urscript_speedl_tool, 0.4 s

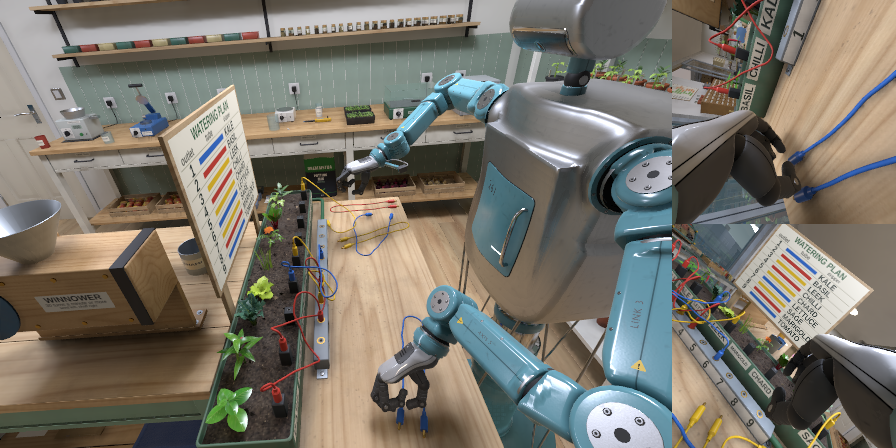R 6 479 926, -43 89 -15, -85 -45 -29, 12, tips 18 28 106, 17 66 108, 6 43 74. L 83 630 316, 5 88 -47, 100 -1 8, 8, tips 17 -30 106, 18 -63 108, 7 -43 75. Base. Camera 652, -4 54 84, 100 7 0

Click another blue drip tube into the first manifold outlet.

speedl(in_tool([0.000, 0.000, 0.000, 0.00, 0.00, 0.00]), a=5) # right
rq_move(224) # right
set_thumb([0.000, 0.000, 0.000]) # right
set_index([0.000, 0.000, 0.000]) # right
set_middle([0.000, 0.000, 0.000]) # right
speedl(in_tool([0.024, 0.002, 0.048, 0.02, 0.00, -0.01]), a=5) # left
rq_move(233) # left
set_thumb([0.000, 0.000, 0.000]) # left
set_index([0.000, 0.000, 0.000]) # left
set_middle([0.000, 0.000, 0.000]) # left
set_base([0.000, 0.000, 0.000])
